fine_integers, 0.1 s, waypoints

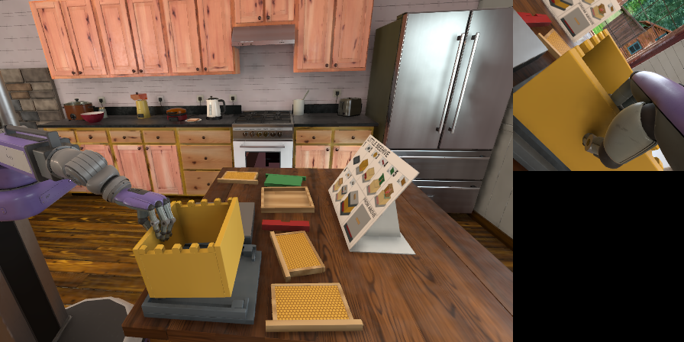R 626 -368 134, 24 -27 -93, 96 -8 27, 8, tips 16 33 122, 21 56 121, 4 55 123, -12 55 119, -28 58 108. Base. Camera 805 -903 494, 8 93 -37, 99 -10 -3
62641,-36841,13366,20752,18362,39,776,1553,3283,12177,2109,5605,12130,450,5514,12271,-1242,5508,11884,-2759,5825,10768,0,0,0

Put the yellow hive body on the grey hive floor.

62533,-36837,13193,20721,18383,90,0,1608,5381,11325,2008,4492,11746,444,4979,11977,-1257,5424,11826,-2748,5799,10780,41,-83,-2
